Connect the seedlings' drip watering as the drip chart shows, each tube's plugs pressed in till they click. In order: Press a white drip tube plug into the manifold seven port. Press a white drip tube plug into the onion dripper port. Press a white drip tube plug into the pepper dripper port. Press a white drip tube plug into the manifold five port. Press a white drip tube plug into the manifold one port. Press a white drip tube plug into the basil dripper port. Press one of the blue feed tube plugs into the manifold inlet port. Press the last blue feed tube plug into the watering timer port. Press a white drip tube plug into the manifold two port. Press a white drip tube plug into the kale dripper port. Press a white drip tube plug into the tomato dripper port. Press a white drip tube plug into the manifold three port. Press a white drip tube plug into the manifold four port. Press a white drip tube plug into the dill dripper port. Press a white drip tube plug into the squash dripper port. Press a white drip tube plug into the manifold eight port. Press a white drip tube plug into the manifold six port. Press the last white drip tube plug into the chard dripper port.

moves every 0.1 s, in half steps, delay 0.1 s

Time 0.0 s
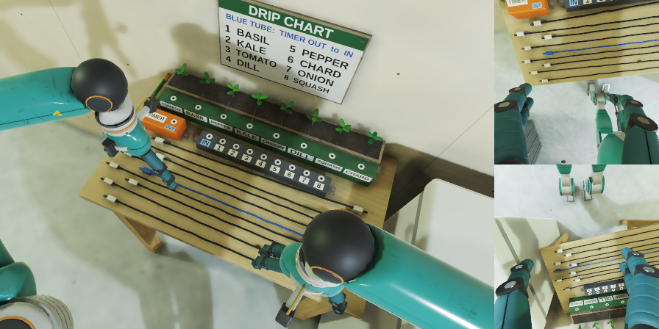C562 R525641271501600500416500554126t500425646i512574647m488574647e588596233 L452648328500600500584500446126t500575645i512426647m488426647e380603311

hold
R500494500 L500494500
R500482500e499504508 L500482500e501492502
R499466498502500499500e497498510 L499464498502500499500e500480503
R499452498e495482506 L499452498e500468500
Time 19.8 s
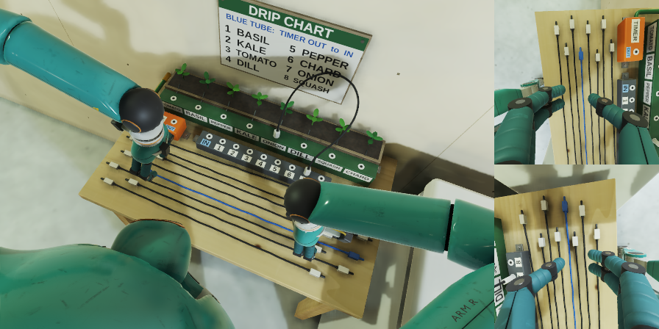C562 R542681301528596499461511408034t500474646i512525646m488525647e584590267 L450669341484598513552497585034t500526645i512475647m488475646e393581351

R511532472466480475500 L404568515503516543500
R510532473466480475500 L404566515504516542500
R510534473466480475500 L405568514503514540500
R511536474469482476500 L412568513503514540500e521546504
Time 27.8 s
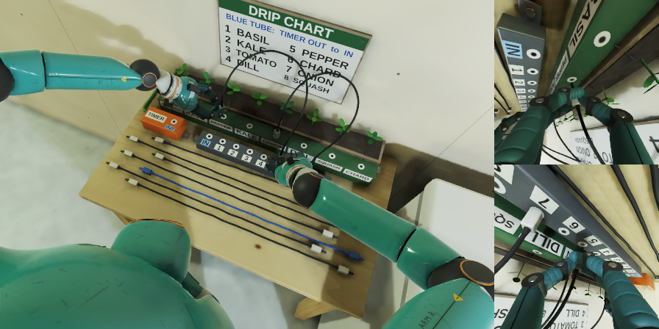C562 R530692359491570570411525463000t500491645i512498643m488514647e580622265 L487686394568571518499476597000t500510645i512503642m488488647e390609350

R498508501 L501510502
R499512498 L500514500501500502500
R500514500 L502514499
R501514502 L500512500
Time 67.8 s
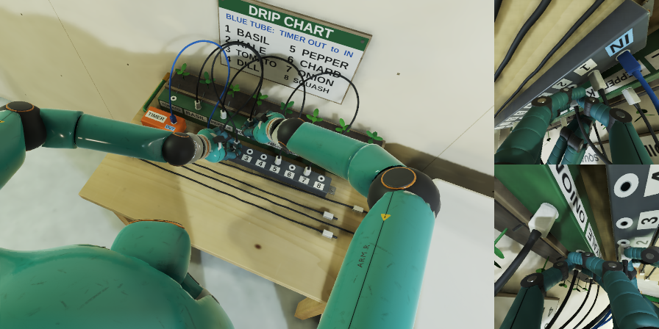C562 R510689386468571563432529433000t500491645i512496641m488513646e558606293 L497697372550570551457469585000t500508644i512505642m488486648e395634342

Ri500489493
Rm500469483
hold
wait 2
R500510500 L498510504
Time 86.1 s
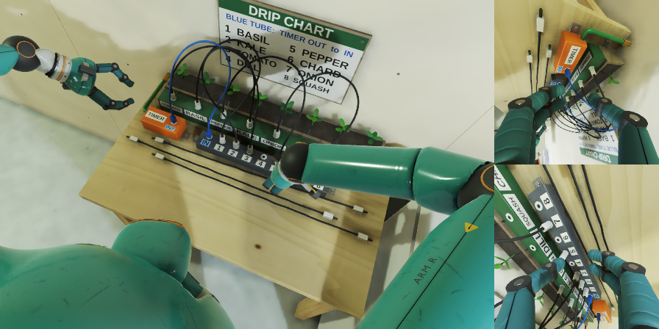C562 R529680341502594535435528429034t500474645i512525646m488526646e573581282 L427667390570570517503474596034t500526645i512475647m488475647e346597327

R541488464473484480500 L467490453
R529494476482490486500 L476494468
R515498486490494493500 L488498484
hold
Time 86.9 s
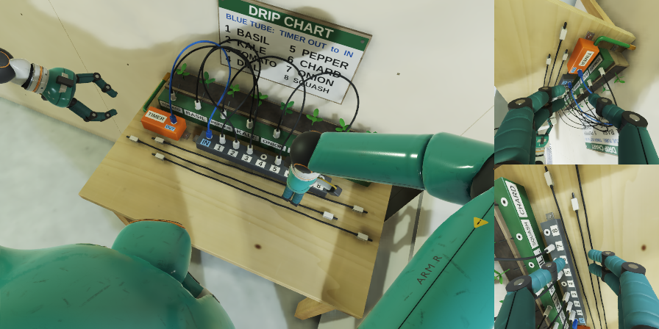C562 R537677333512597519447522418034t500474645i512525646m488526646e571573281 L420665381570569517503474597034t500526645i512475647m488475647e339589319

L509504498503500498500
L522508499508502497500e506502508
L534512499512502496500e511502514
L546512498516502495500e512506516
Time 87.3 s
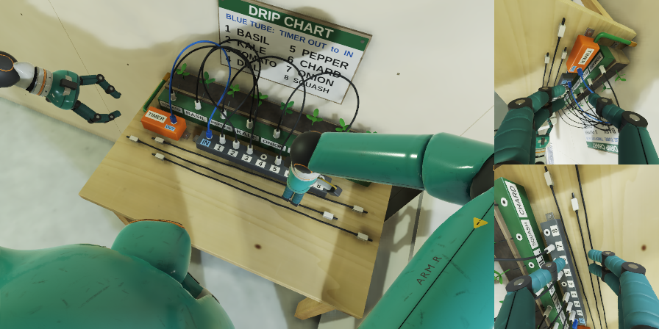C562 R537677333512597519447522418034t500474645i512525646m488526646e571573281 L423666381571568519503470595034t500526645i512475647m488475647e340589319

L551520494519502496500e512510519
Re498496504 L554518492522502496500e517508522
L554522489524500499500e519506526
L552514489528500501500
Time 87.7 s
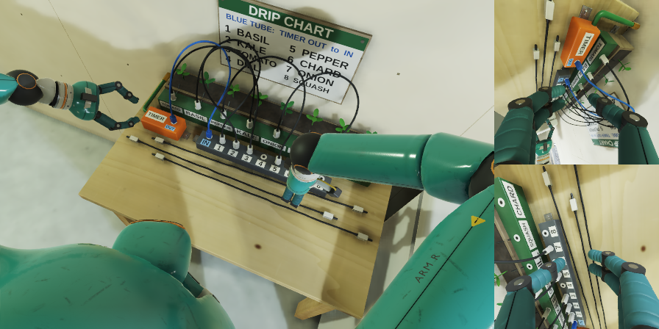C562 R537678333512598519447522418034t500474645i512525646m488526646e571573282 L435670379574562527503456590034t500526645i512475647m488475647e343591324

L543526480528500507500e527504530
L533522480528498511500e529496528
L522522479528496517500e529492528
R499502498 L512522479526496521500
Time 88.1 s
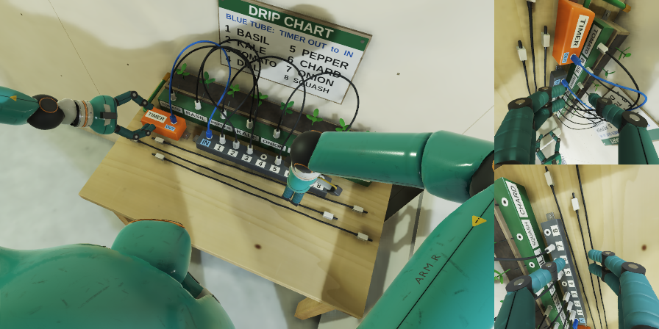C562 R537677333512597519447522418034t500474645i512525646m488526646e570572281 L443674375569559542506437577034t500526645i512475647m488475647e350591331

L500520480524496525500
L490514483521498524500e527484522
L484512485518498524500e527486520
L483508488517498522500e522488516
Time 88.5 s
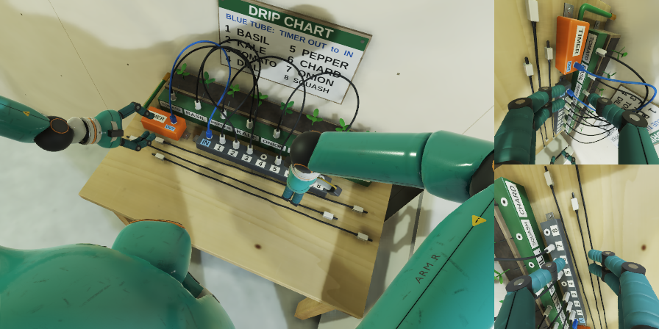C562 R537678333512598519447522418034t500474645i512525646m488526646e570572281 L442678372559561552516428567034t500526645i512475647m488475647e354589335

L483504490513498520500e516488511
L487506492508500514500e514494509
L494502495503500508500
hold
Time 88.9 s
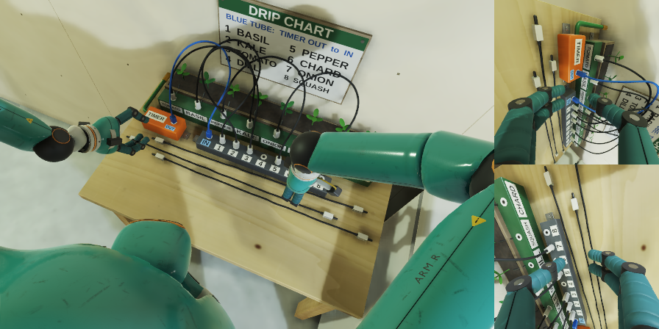C562 R537678333512598519447522418034t500474645i512525646m488526646e570572281 L439679370551563558525424561034t500526645i512475647m488475647e358587337

hold
R502500499 L500502500501500502500
R509504496498498497500 L501502502499500508500
R518508491492496493500 L504504499495500516500
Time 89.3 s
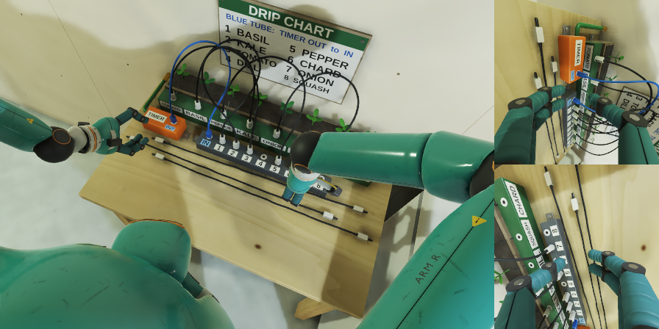C562 R537678333512598519447522418034t500474645i512525646m488526646e570572281 L438679370550564559526425561034t500526645i512475647m488475647e358586337

R534512485483490488500 L510506500492498529500e542480526
R547518479478486484500 L513510500487498540500e564476535
R555520476476484481500 L516512498485498546500e580474540
R558522474474484479500 L516514498486498551500e596474540
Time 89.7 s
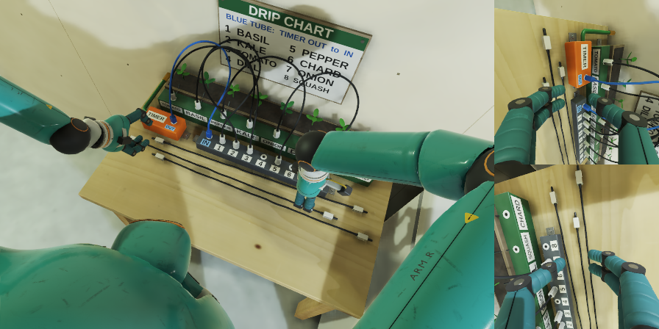C562 R545681329520598507455516412034t500474645i512525646m488526646e570573282 L440681370533578554542437565034t500526645i512475647m488475647e367582342

R558522474474484479500 L513514498484496552500e602482536
R558522474474484479500 L513514498484496552500e607488532
R558522474473482480500e503532508 L515516496484496552500
R560522473473484480500e506540505 L515516496484496552500
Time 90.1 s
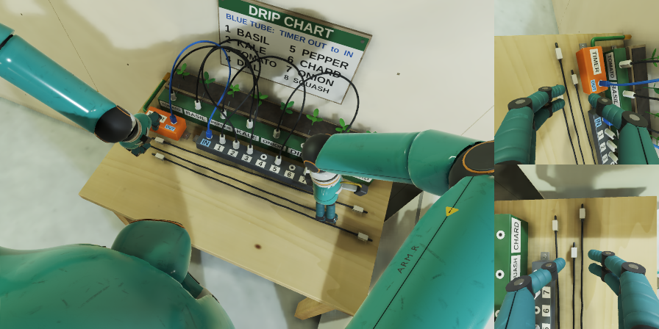C562 R558685322535593492468504405034t500474645i512525646m488526646e568575285 L442685369500589546560464571034t500526645i512475647m488475647e388578350

R561520474474484479500e501536504 L516512498484496552500
R557524472474482479500e502542506 L515516496484498552500
R555524473474482479500e499542508 L515518496485498549500
R554524475474484479500e499544506 L513522498486496548500
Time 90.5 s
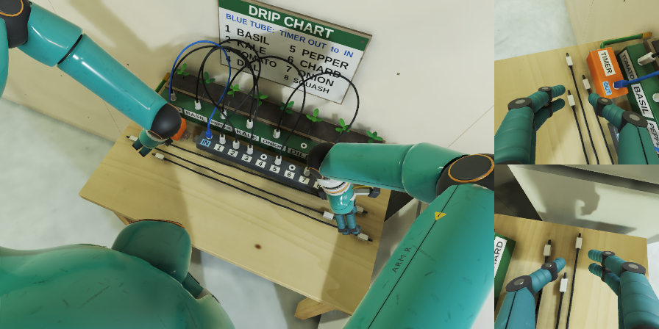C562 R573691315551583478481486403034t500474645i512525646m488526646e569586286 L445689368461585535567500574034t500526645i512475647m488475647e419582351

R544524482478486481500e498546504 L512528499487496542500
R529530486484490485500e493546508 L508538497488498534500
R514534492487492490500e484540512 L505544496492500526500
R506532498491494492500 L502546499496500518500
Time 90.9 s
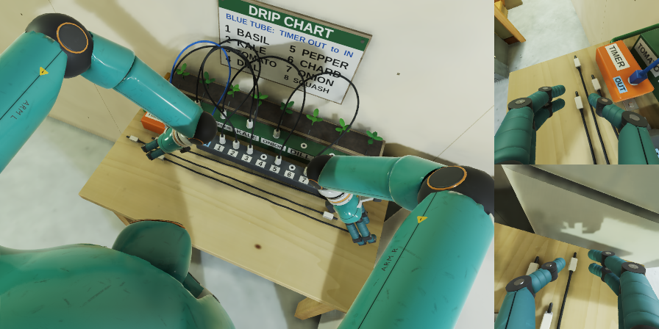C562 R580695312561574472486475404034t500474645i512525646m488526646e568594287 L446694368440575528563522575034t500526645i512475647m488475647e431591349

R500526500496496495500 L500538500498500511500
R499518498496498498500 L500528500499500506500
R500508500499498498500 L501512502500500503500
hold
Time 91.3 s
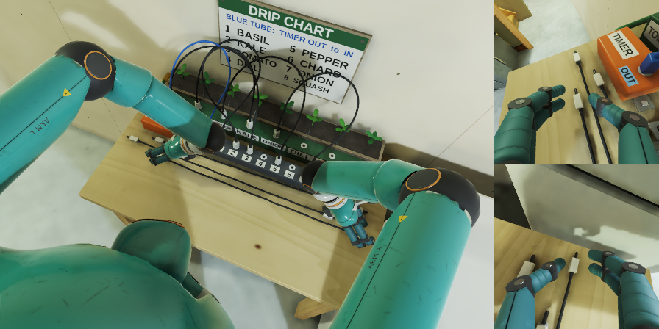C562 R580700312564571471488472405034t500474645i512525646m488526646e565599289 L446701368435571527561528574034t500526645i512475647m488475647e437601346

hold
hold
R498510501t500504500i500495500m500496500 L498510494t500495500i500505500m500505500
R498518501498498501500e502522496 L497520490
R498520501t500504500m500496500e505526494 L498524491500502500500i500505500m500505500
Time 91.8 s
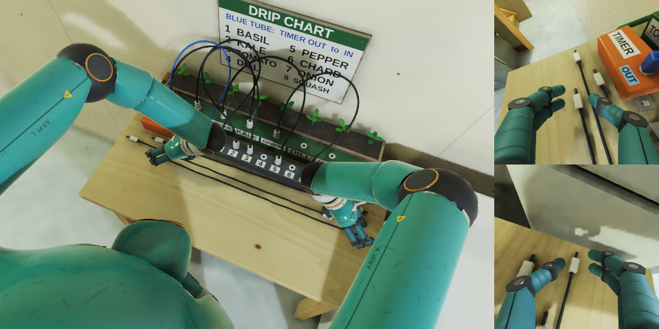C562 R580701312565571471488472405033t500475645i512524646m488525646e565600289 L446702367434571527561528574033t500526645i512476647m488476647e437603346

R501516502t500504500i500495500m500496500e505520494 L500518497t500495500i500505500m500505500
R500512500t500504500i500495500m500496500e502514496 L499512498t500495500i500505500m500505500
R500508500t500504500i500495500m500496500 L500508500i500505500m500505500e491512502
R498506501t500504500i500495500m500496500 L500506500t500495500i500505500m500505500e487514502
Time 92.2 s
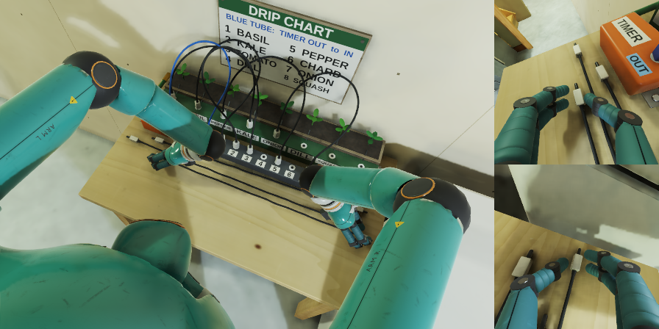C562 R580705312564571471489471405022t500480645i512518647m488520646e565605288 L446706366434570527561528574020t500519645i512482647m488482647e438606346

Rt500504500i500495500m500496500 Lt500495500i500505500m500505500e488512501
R500502500t500504500i500495500m500496500 L500504500t500496500i500505500m500505500
R500504500t500504500i500495500m500496500 Lt500496500i500505500m500505500
Rt500504500i500495500m500496500 Lt500501500i500506500m500501500
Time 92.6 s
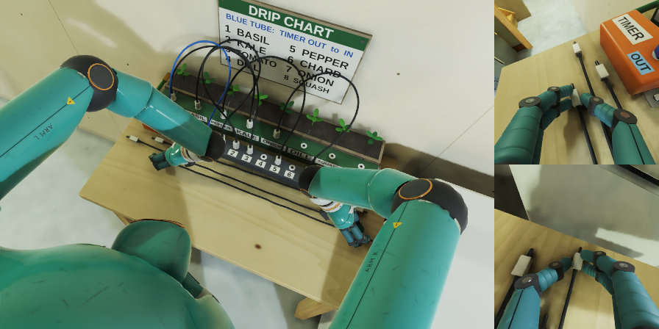C562 R580706312564571471489471405012t500485645i512513647m488516646e565606288 L446707366435571527561528574009t500514645i512487647m488487647e436608346

Rt500504500i500495500m500496500 Li500506500
Rt500499500i500495500m500501500 Li500506500
Rt500501500i500499500m500499500 Lt500488495i500508496m500511496
R500498500t500512494i500491495m500490496 L500500500t500476488i500516491m500520491
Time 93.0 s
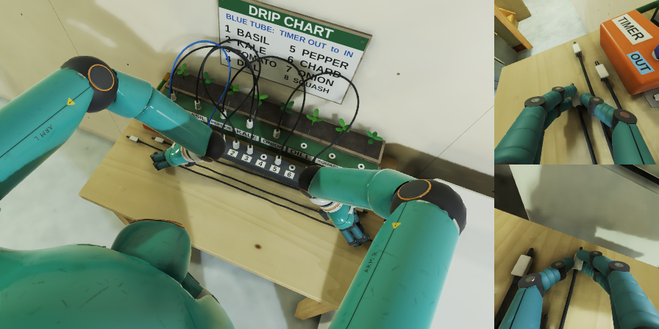C562 R580706312565571471489471405007t500488645i512508647m488514647e565606288 L446707366434570527561528574007t500514645i512492647m488487647e436608346

R498494501t500524487i500482490m500481491 L503496500t500468480i500524485m500527486
R498486501t500530481i500477486m500475487 L503486500t500471482i500518489m500527485
R498478501t500523487i500488494m500477489 L502478499t500477486i500511493
R500476500t500514493i500494497m500480491 L500476500t500484492i500506497m500525488
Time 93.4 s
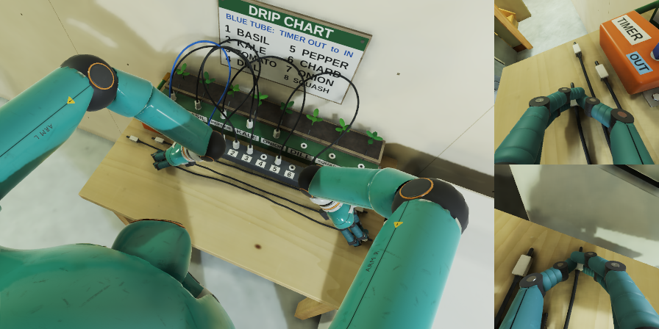C562 R579705312565571471489471405000t500493643i512498642m488515647e565605288 L446706366434570527561528574000t500507643i512503641m488486648e436607346

R500480500t500507497i500500501m500484494 L500482500t500489496i500501500m500521491
R500488500i500499500 L500490500t500492497i500499501m500518492
hold
hold
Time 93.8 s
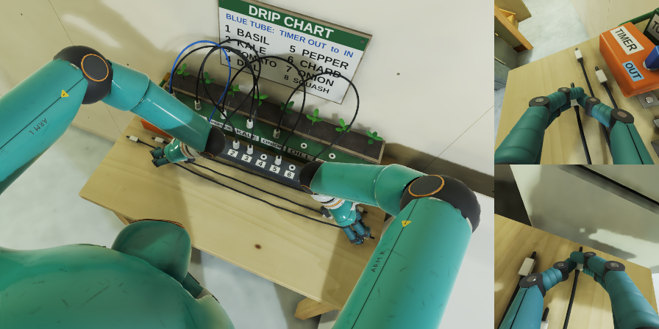C562 R579700312564571471489472405000t500492644i512499643m488514647e566602288 L446702366435571527561528574000t500509644i512502642m488487648e435604347

Rt500510496
L500496500499498498500
R499488498504504505500 L500486497501494494500
R496474495507510510500 L501472494502488489500
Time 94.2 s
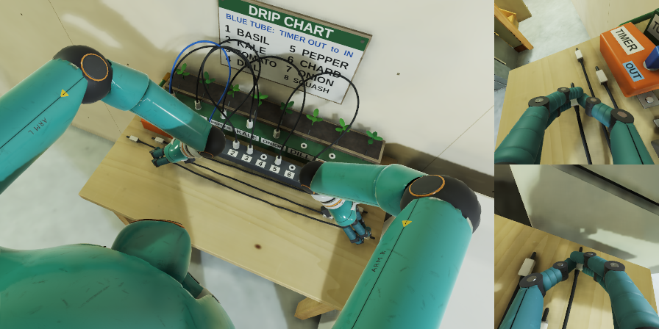C562 R579700312565571471489471405000t500491644i512499643m488514647e566602288 L446702366435571527561528574000t500509644i512501642m488487648e435604347

R494452489513520518500 L500450490504478479500
R490436483518528524500 L499430486504468472500
R487426482522532529500t500512494i500496498m500482492 L501418482505464466500t500489495i500503499m500520491e429418516
R484424485521532532500t500515492i500494497m500480491 L506418478505462464500t500486493i500505497m500522489e426420508
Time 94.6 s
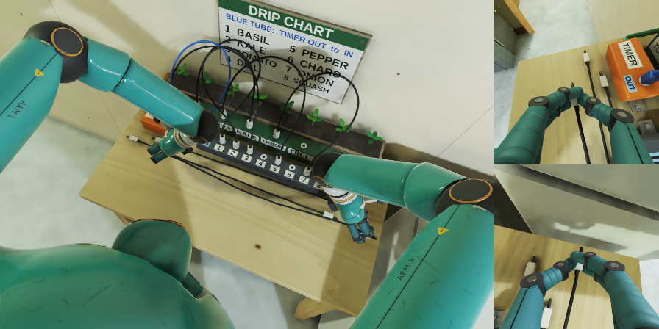C562 R578691310552580471479479404000t500491644i512499643m488514647e575592281 L446692364442579519552518583000t500509644i512501642m488486648e426593351

R482424489521534532500t500518491i500491496m500477490 L513422478505460464500t500483491i500507496m500525488e427432503
R477428492521534532500t500521488i500489494m500475488 L519426478503460465500t500480489i500509494m500527486e430442497
R472434493521534532500t500523486i500488493m500473486 L524432475503460465500t500477487i500511493m500529484
R470434497523534530500t500525484i500486491m500470484 L528434474505460464500t500475485i500512492m500531482
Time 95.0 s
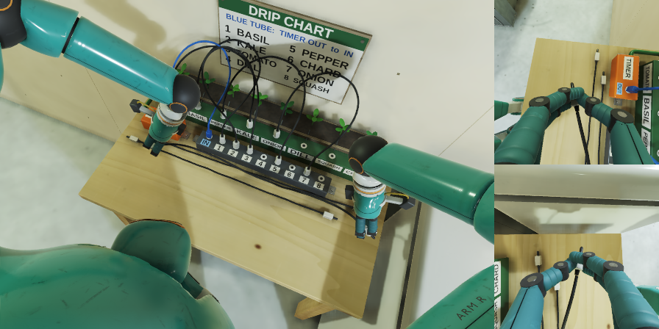C562 R573675308525594476460488409000t500492644i512497642m488514647e585580265 L449675359461592508529504596000t500509644i512503642m488487647e411578352

R466442498521534532500e522470433 L534442472506460465500t500480489i500508495m500528485
R463448501521534532500t500520489i500491495m500474487 L541448471506460465500t500486493i500503498m500524488
R459454506520534530500t500519490 L547456472505460464500t500493497i500499501m500519491
R459460516522532529500i500493496m500475488 L552462473505462464500
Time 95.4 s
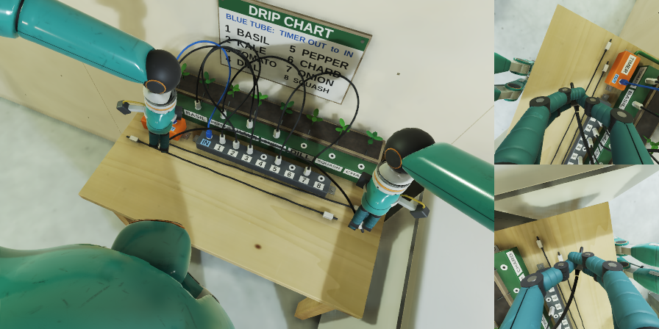C562 R565663307499599490441491420000t500493643i512496641m488514647e590573250 L457662352485599504499495600000t500508644i512504641m488487647e399570350

R461468537525528526500t500513494i500497498m500479491 L563474480506466465500e494486495
R465476559526526525500t500509497i500499500m500483493 L576486491510470467500e514492499
R471486587526522521500i500499500 L588500504513472468500e534502505
R474492608528520517500t500510496 L598510511516476468500e550516510
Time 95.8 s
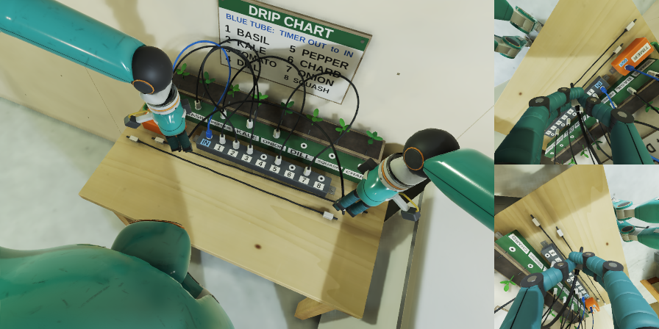C562 R555655318477597513425492434000t500491645i512498643m488514647e591573245 L473656348512599510470494595000t500510644i512502642m488487647e400567349

R475494616529520516500t500512494i500497498m500482492 L602516516517478470500t500488495i500502499m500519491e560526513
R476494618529518516500t500516492i500495497m500479491 L603516517517478470500t500485493i500504498m500522490e563532510
R479504611530516513500t500519490i500492495m500477489 L597524519518480471500t500482491i500506496m500524488
R482520606532514509500t500521488i500490494m500475487 L590538522521482472500t500480489i500508495m500526486
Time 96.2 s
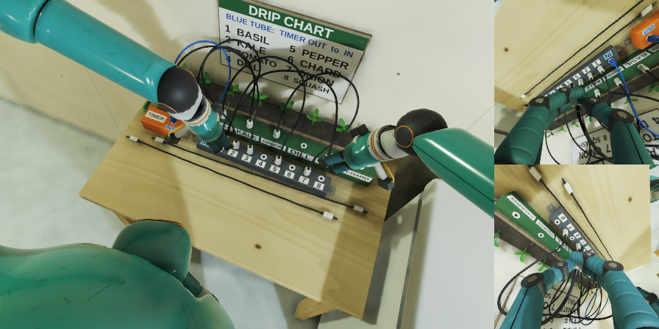C562 R550653340471590533419494442000t500491645i512497643m488514647e590577253 L493659351528593523454492589000t500510644i512503642m488487647e410572350

R490552590533510500500t500524486i500489493m500472486e483536548 L574562529526488475500t500477487i500510494m500529484
R497576575532506493500t500526484i500487492m500470484e481540547 L559584535530494480500t500475484i500511493m500531482
R501588557530502490500e481546544 L545594536529498486500t500475485
R503592543527500490500i500487492m500469483e480552540 L531594531527500490500t500475485i500511493m500532482
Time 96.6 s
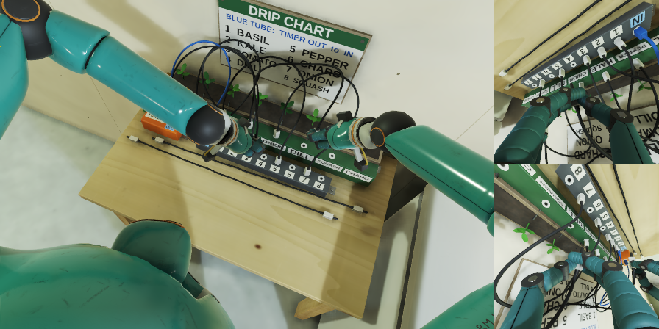C562 R548665362473578557414507449000t500492644i512496641m488514647e585588266 L511673358543580543444486582000t500508644i512505641m488487647e425592351

R502582526521498492500t500526484 L518582521521500492500i500511494
R501564512515498494500 L507564512515500494500
R501546502 L501546504510500497500
R502528499503500498500t500524485i500491495m500476489 L498528501t500478487i500509494m500531483
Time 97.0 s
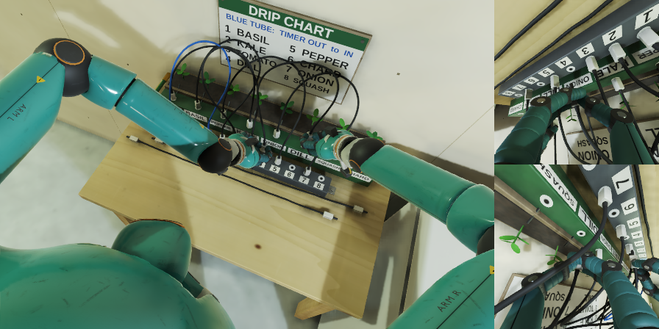C562 R548679368476571566415518450000t500492644i512495641m488514647e583597269 L515687361547572552443479580000t500508644i512505641m488487647e428604349

R501512502t500518490i500496498m500480492 L500514500t500483491i500504497m500526486
R502508499502500499500t500512494i500499500m500485495 Lt500489496i500500499m500522490
R500502500i500499500 Lt500492497i500498501m500520491
hold
